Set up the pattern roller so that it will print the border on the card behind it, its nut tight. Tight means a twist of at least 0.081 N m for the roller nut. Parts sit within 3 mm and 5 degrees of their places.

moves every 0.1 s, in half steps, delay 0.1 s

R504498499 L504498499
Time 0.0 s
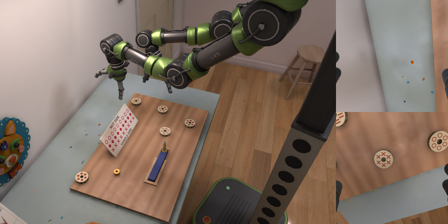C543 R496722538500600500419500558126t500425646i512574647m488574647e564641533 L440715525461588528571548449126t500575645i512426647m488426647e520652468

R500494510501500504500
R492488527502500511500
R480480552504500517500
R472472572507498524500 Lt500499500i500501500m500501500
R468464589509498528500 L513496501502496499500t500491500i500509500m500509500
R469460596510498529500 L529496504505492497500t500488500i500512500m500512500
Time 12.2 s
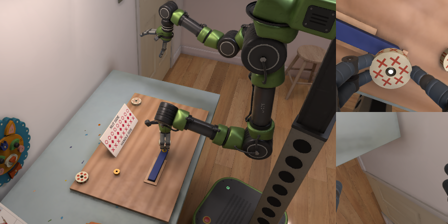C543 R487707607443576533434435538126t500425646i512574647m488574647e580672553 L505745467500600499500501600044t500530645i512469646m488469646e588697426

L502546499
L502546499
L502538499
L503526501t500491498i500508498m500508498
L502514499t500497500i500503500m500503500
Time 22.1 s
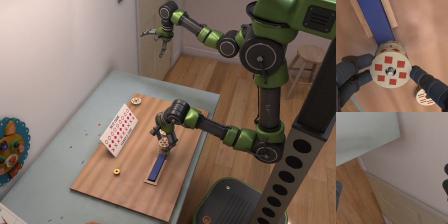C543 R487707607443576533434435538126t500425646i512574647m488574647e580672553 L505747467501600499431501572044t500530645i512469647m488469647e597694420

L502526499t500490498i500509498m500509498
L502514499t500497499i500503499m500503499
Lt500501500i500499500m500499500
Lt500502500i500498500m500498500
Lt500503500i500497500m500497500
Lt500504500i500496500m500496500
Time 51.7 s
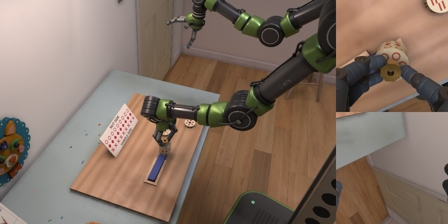C543 R521677582443576533434435538126t500425646i512574647m488574647e615642528 L506743467499600501593501536018t500518645i512483646m488483646e563655427

L502498496497644499500
L502498496497644499500
L503498498497644499500
L502498499497644499500
L502498499498644501500
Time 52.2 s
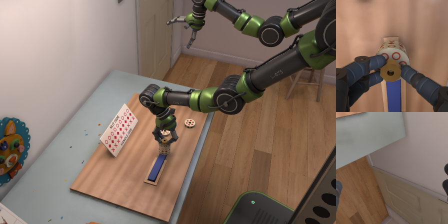C543 R521677582443576533434435538126t500425646i512574647m488574647e615642528 L506743466500600501577501436018t500518645i512483646m488483646e560650436

L502498499498644501500
L502498499498646501500
L502498499498646501500
L502498499498646501500
L502498499499644503500
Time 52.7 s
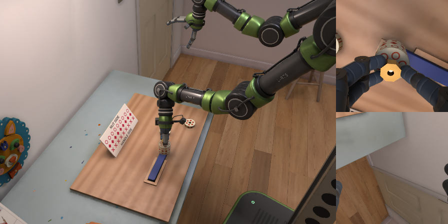C543 R521677582443576533434435538126t500425646i512574647m488574647e615642528 L505743466501600501482501402018t500518645i512483646m488483646e575659431

L503498501499644503500
L503498501499644503500
L503498501499642503500
L502498499501638502500
L502498499501630502500t500494498i500504499m500504499
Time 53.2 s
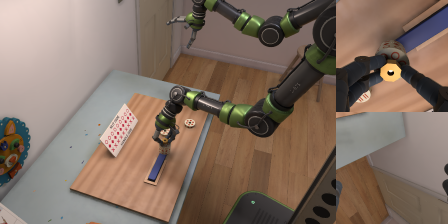C543 R521677582443576533434435538126t500425646i512574647m488574647e615642528 L506743466501600500405500468018t500518645i512483646m488483646e589666419

L502498499501616502500t500499500i500501500m500501500
L502498499501596502500t500501500i500499500m500499500
L500500500501560502500t500503500i500498500m500498500
Lt500503500i500496500m500496500
L502500499t500505500i500494500m500494500
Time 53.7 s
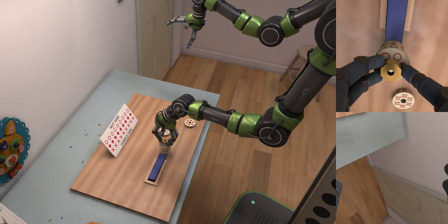C543 R521677582443576533434435538126t500425646i512574647m488574647e615642528 L505743467500600500407500538023t500521645i512482647m488481647e593667415

L503498498500502500500t500505500
Lt500503500i500496500
hold
Lt500501500i500498500m500499500
L502498499500478500500t500503500i500497500m500497500
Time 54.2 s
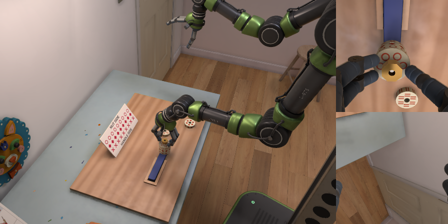C543 R521677582443576533434435538126t500425646i512574647m488574647e615642528 L506743467500600500408500539033t500526646i512476647m488475647e593667414

L502496499500448500500
L502494499500414500500
L500494500500392500500
L498496501500376500500
L498496501499366503500
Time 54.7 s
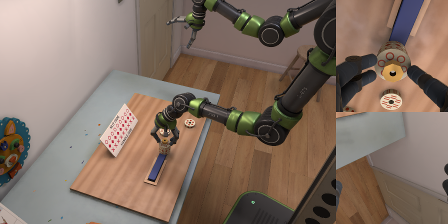C543 R521677582443576533434435538126t500425646i512574647m488574647e615642528 L506742466501600500400501491039t500528646i512473647m488473647e590666419

L498496501499360503500
L499496498498358501500
L500498500500358500500
L502498499500358500500
L503498498500358500500
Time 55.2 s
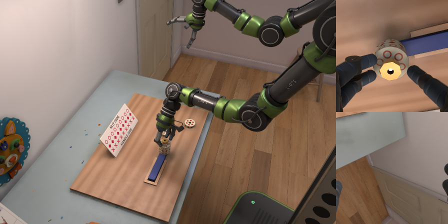C543 R521677582443576533434435538126t500425646i512574647m488574647e615642528 L505742466500600501456501410039t500528646i512473647m488473647e576660431

L503496498499358498500
L502496496499358498500
L502496496501358497500
L505496497501358497500
L503496498501358497500
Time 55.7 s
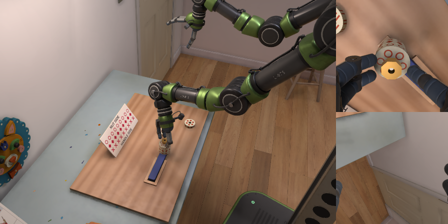C543 R521677582443576533434435538126t500425646i512574647m488574647e615642528 L505742466499600501555501417039t500528646i512473647m488473647e561651436

L503496498499358498500
L503496498500358500500
L505498497500358500500
L504498499502358499500
L504498499502358499500
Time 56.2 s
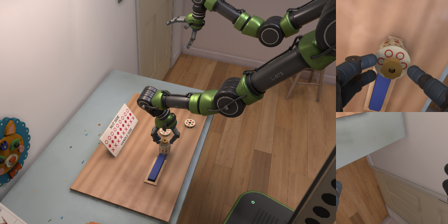C543 R521677582443576533434435538126t500425646i512574647m488574647e615642528 L506742466499600499600501506039t500528646i512473647m488473647e561653428

L504498499502358499500
L504498499503358501500t500498499i500502499m500502499
L503498501503358501500t500494499i500505499m500505499
L503498501501358502500t500499500i500502500m500501500
L503500501500358500500t500496500i500503500m500503500
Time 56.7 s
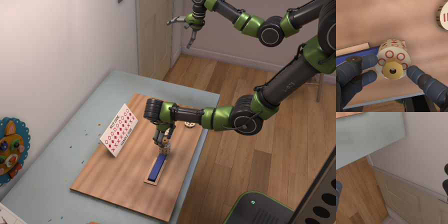C543 R521677582443576533434435538126t500425646i512574647m488574647e615642528 L506742466500600500545500589033t500525645i512475646m488475646e577662418

L503502501501366502500t500496501i500504501m500504501
L503502501501382502500
L501500502502414503500t500496500i500505500m500505500
L501498502501450502500t500501500i500506500m500506500
L503500501501480502500i500506500m500506500
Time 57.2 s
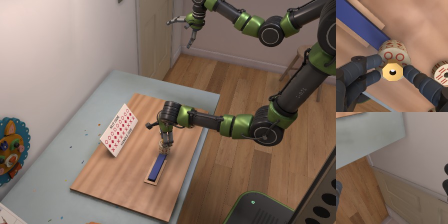C543 R521677582443576533434435538126t500425646i512574647m488574647e615642528 L506743467500600500462500592024t500521646i512480647m488480647e589666414

Li500506500m500505500
L502500499i500501500m500506500
Lt500496499i500503499m500502499
L502498499500506500500t500492498i500505498m500504498
L503498501500530500500t500494498i500504498m500503498
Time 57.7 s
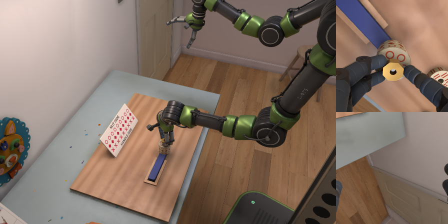C543 R521677582443576533434435538126t500425646i512574647m488574647e615642528 L505743467500600500457500590020t500522646i512485647m488485647e589666414

L502498499500562500500t500495498i500504498m500504498
L502498499498598501500t500495498i500505498
L502498499500622500500m500505498
L502498499500636500500t500494498
L502498499502640499500i500506498m500505498
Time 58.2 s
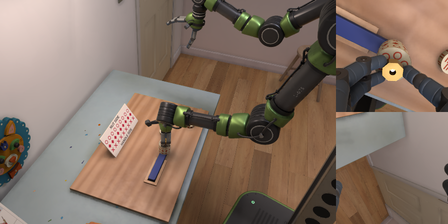C543 R521677582443576533434435538126t500425646i512574647m488574647e615642528 L506743467499600499514501599019t500521645i512485646m488485646e579663417

L502498499502642499500t500492498i500507498m500506498
L504496499499642498500
L504496499499642498500
L503496498499642498500
L503498498499642498500
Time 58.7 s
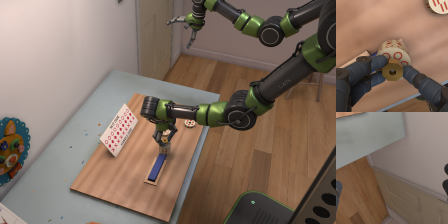C543 R521677582443576533434435538126t500425646i512574647m488574647e615642528 L506743466499600500592501538018t500521645i512485647m488485646e562654427

L503496498499642498500
L504496499499642498500
L503496498499642498500
L502498499498642501500
L502498499498642501500
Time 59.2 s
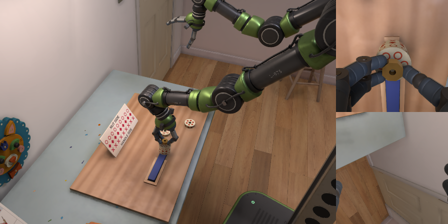C543 R521677582443576533434435538126t500425646i512574647m488574647e615642528 L505743466500600501579500439018t500521645i512485647m488485646e559650436

L503498501498642501500
L503498498498642501500
L502498499498642501500
L502498499498642501500
L502498499498642501500
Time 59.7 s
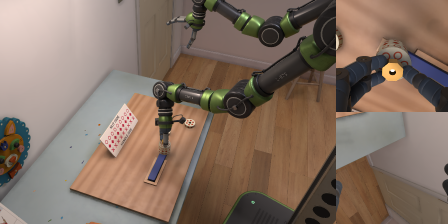C543 R521677582443576533434435538126t500425646i512574647m488574647e615642528 L505743466500600501487501401018t500521645i512485647m488485646e573658432

L503498498498642501500
L503498498500642500500
L503498498501642502500
L502498499501638502500
L502498499501632502500t500494498m500505498
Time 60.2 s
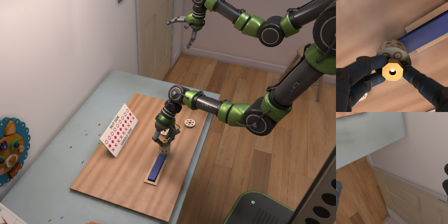C543 R521677582443576533434435538126t500425646i512574647m488574647e615642528 L506743467501600500408501461018t500521645i512485647m488485646e588665420

L500498500501620502500t500497499i500503499m500502499
L500498500502606503500t500501500i500499500m500499500
L500498500502574503500t500502500i500498500m500498500
Lt500503500i500497500m500497500
Lt500504500i500496500m500496500
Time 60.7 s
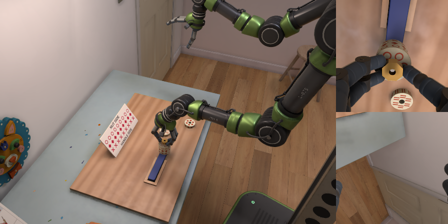C543 R521677582443576533434435538126t500425646i512574647m488574647e615642528 L505743467500600500407500536022t500522645i512483647m488484646e593667415

Lt500504500i500492500m500493500
Lt500501500m500494500
Lm500495500
L502498499500490500500t500502500i500496499m500495500
L502494499500462500500
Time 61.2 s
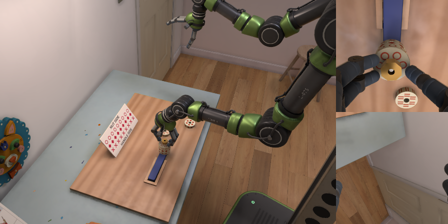C543 R521677582443576533434435538126t500425646i512574647m488574647e615642528 L505743467500600500408500539033t500525645i512475647m488476646e593667415

L502492499500428500500i500498500
L502492499498400501500
L499494498498382501500t500501500
L499496498498370501500
L499498498501362502500
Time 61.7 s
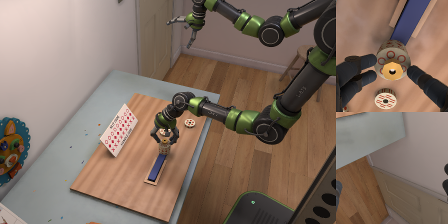C543 R521677582443576533434435538126t500425646i512574647m488574647e615642528 L506742466501600500402501480038t500528645i512472647m488473646e589665420

L500498500499358503500
L500496500498356501500
L502496499499356498500
L502496496499356498500
L502498496499354498500
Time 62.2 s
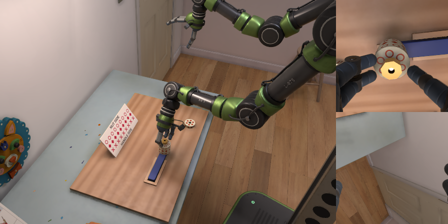C543 R521677582443576533434435538126t500425646i512574647m488574647e615642528 L505742466500600501468501405039t500528645i512472647m488473646e574658432

L503496498499354498500
L503496498500356500500
L503496498500356500500
L505496497502356499500
L505496497502356499500
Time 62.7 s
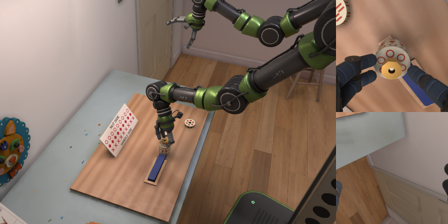C543 R521677582443576533434435538126t500425646i512574647m488574647e615642528 L505742466499600500567501426039t500528645i512473647m488473646e560650436

L503496498502356499500
L503498498502356499500
L503498498502356499500
L504498499502356499500
L504498499502354499500
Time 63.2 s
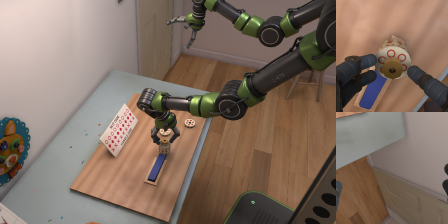C543 R521677582443576533434435538126t500425646i512574647m488574647e615642528 L505742466499600500597501522039t500528645i512473647m488473646e563655426

L504498499502354499500t500497500i500503500m500502500
L504498499502356499500
L503498501501356502500
L504500502501356502500t500498500i500502500m500502500
L504500502501358502500t500498500i500503500m500503500
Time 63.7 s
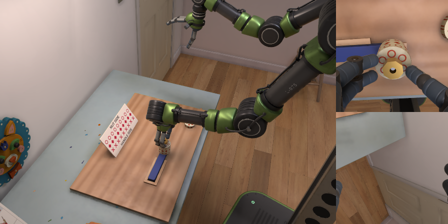C543 R521677582443576533434435538126t500425646i512574647m488574647e615642528 L505742466500600499528501596034t500526645i512475647m488475646e580664417

L503502501501372502500t500496500i500505500m500504500
L501500502502394503500t500496500i500505500m500504500
L501500502502432503500t500496500i500505500m500504500
Lt500501500i500505500m500504500
Li500505500m500504500
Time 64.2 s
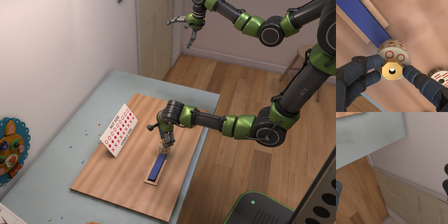C543 R521677582443576533434435538126t500425646i512574647m488574647e615642528 L505742467500600500451500587024t500521645i512481647m488480646e590666414

L502500499500498500500i500501500m500504500
Lm500504500
Lm500504500
Li500502499m500501500
Lt500496499i500504499m500502499
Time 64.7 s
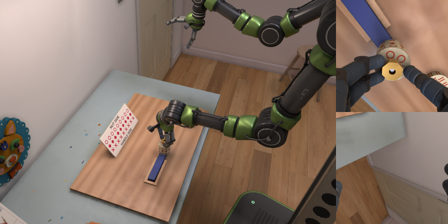C543 R521677582443576533434435538126t500425646i512574647m488574647e615642528 L505743467500600500449500586023t500523645i512483647m488485647e590666414

Lt500493498i500506498m500504498
Lt500492498i500507498m500505498
L502498499500520500500
L503498498498550501500i500507498m500505498
L503498498498588501500
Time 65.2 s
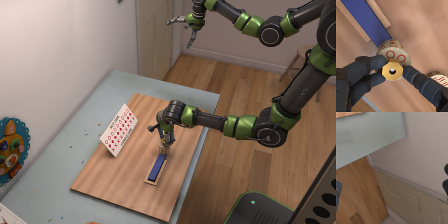C543 R521677582443576533434435538126t500425646i512574647m488574647e615642528 L505743467500600500454500589019t500521645i512484646m488485646e589666414

L503498498500618500500i500507498
L502498499500638500500t500493498
L500498500502646499500
L500498500502650499500
L503498501501650497500
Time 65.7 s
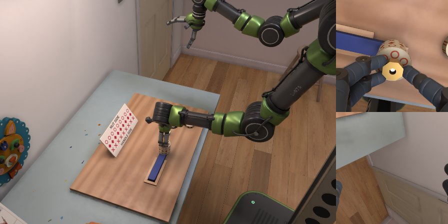C543 R521677582443576533434435538126t500425646i512574647m488574647e615642528 L506743466499600500541501591019t500521645i512485646m488486646e574661419

L504498499499650498500
L504498499499648498500
L503498498499648498500
L503496498497650499500
L503496498497650499500
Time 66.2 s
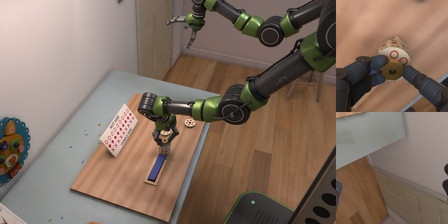C543 R521677582443576533434435538126t500425646i512574647m488574647e615642528 L505743466499600501600501506018t500521645i512484646m488486646e559651430

L503496498497650499500
L503498501497648499500
L504498499498648501500
L503498501500648500500
L503498498500650500500
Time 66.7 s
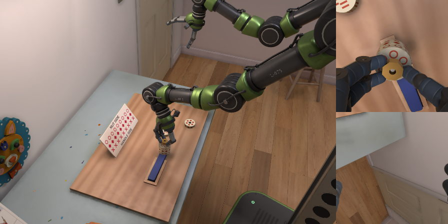C543 R521677582443576533434435538126t500425646i512574647m488574647e615642528 L505743466500600501551501414018t500521645i512484646m488486646e564652436

L502498499498650501500
L502498499498650501500
L502498499498650501500
L502498499499648503500
L502498499499648503500
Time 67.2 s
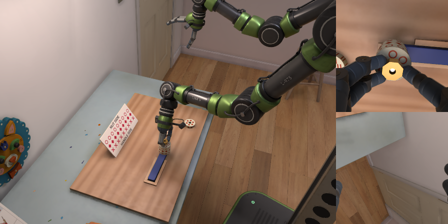C543 R521677582443576533434435538126t500425646i512574647m488574647e615642528 L505743466501600500446501416018t500521645i512484646m488486646e580662428

L502498499501648502500t500494498i500508497m500504499
L502498499501638502500t500497499i500504499m500502500
L502498499501622502500t500501500i500499500m500499500
L500498500502588503500t500502500i500498500m500499500
Lt500503500i500497500m500497500
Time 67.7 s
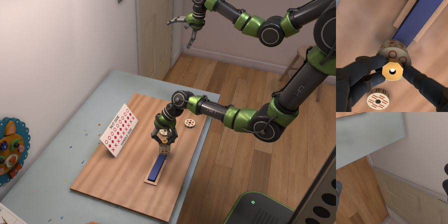C543 R521677582443576533434435538126t500425646i512574647m488574647e615642528 L506743466501600499400501500021t500522645i512483647m488485646e591666417

L499498498501518502500t500504500i500496500m500496500
Lt500503500m500496500
Lt500499500i500497500
Lt500498500i500499500
L504498499500494500500t500499500i500496500m500496500
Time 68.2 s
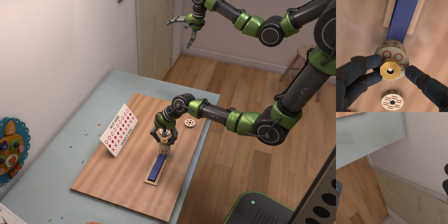C543 R521677582443576533434435538126t500425646i512574647m488574647e615642528 L505743467500600500401500514028t500524645i512478647m488480646e592666416

L504496499500470500500t500501500m500496500
L504494499500440500500t500502501
L502494499500408500500m500498501
L501496497500386500500
L499496498499374503500m500499500
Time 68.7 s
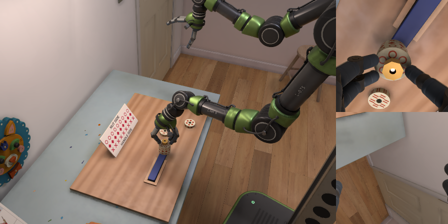C543 R521677582443576533434435538126t500425646i512574647m488574647e615642528 L506743466501600500405501469033t500526646i512475647m488476647e588665420

L501498497498370501500
L502500499498370501500
L502500499500372500500t500495500i500506500m500505500
L503500498500386500500
L502500496499406498500t500495500i500506500
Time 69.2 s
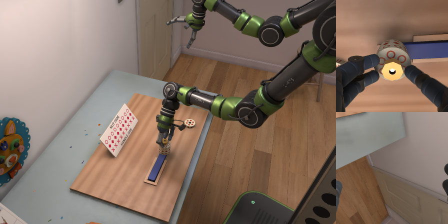C543 R521677582443576533434435538126t500425646i512574647m488574647e615642528 L506743466499600501469501405027t500523646i512479647m488479647e576659431

L502498496499442498500t500495500i500505500m500505500
L502498499499472498500t500497499i500502499m500501500
Lt500493497i500505498m500505498
L502498499500498500500t500488495i500509496m500508497
Lt500487494i500510496m500509496
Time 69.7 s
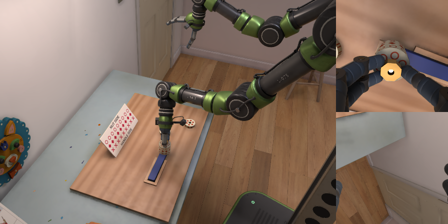C543 R521677582443576533434435538126t500425646i512574647m488574647e615642528 L506743466500600500494500400019t500518645i512483646m488483646e571657434

L502496499t500486495i500512496m500510497
L502496499500516500500m500511496
L502496499500540500500
L502498499500570500500
L502498499500596500500t500486495i500512496
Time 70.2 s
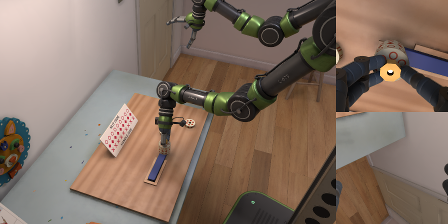C543 R521677582443576533434435538126t500425646i512574647m488574647e615642528 L505743466501600500476500403017t500518644i512483646m488483646e574658432

L503498501501608502500m500512496
L503496501499608503500
L503496501499600503500
L500496500499588503500
L500498500501574502500
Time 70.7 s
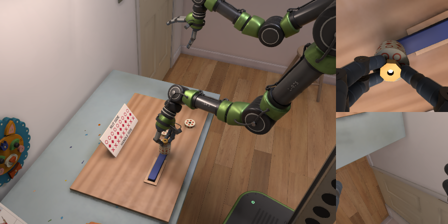C543 R521677582443576533434435538126t500425646i512574647m488574647e615642528 L506743466500600500416500445017t500518645i512483646m488483646e585664423

L500498500500562500500
L502498499500544500500
hold
L502496499501510502500
L502498499
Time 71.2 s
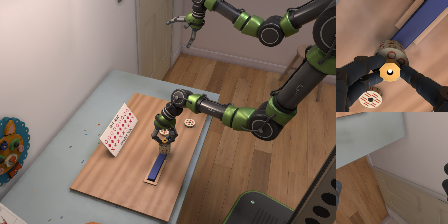C543 R521677582443576533434435538126t500425646i512574647m488574647e615642528 L505743466500600500404500473017t500518645i512483646m488483646e589665420

hold
hold
L502498499500524500500
L502498499500546500500
L502498499500566500500
L503498498500566500500i500514495m500510496
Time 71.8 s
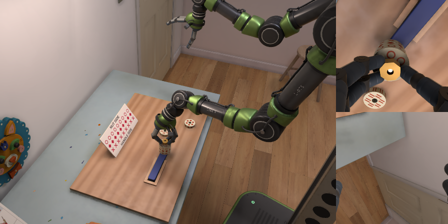C543 R521677582443576533434435538126t500425646i512574647m488574647e615642528 L505743467500600500401500488017t500517645i512482646m488485646e591666418

L502498499501548502500
L502498496501526502500
Li500516494m500507497
hold
Lm500505498
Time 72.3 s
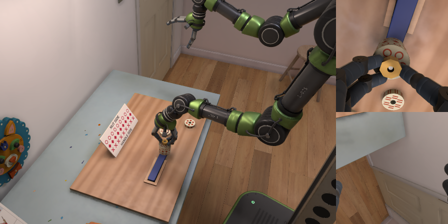C543 R521677582443576533434435538126t500425646i512574647m488574647e615642528 L505743467500600500401500515016t500517644i512481647m488487645e592667416

hold
Lt500493497i500509497m500502499
Lt500501500i500501500m500501500
Lt500502500i500499500m500499500
Lt500503500i500498500m500497500
Lt500503500i500496500m500496500
Lt500504500i500496500m500493500
L502498499t500504501m500492501
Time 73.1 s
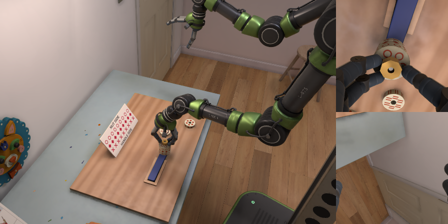C543 R521677582443576533434435538126t500425646i512574647m488574647e615642528 L505743466500600500401500515025t500522645i512477647m488482645e592667416

hold
hold
Lt500501500
L503488501t500509500i500492500m500492501
L502466499t500517500i500484500m500484501
L502438499t500519500i500482500m500481501
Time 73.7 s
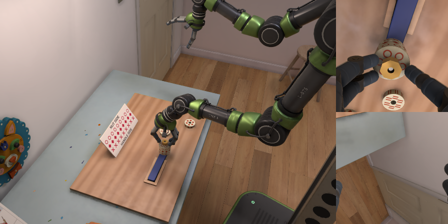C543 R521677582443576533434435538126t500425646i512574647m488574647e615642528 L505742467500600500401500515040t500529646i512472647m488473647e593667415

L502412499m500486500
L504404499
L504410499
L503432498
L502460499
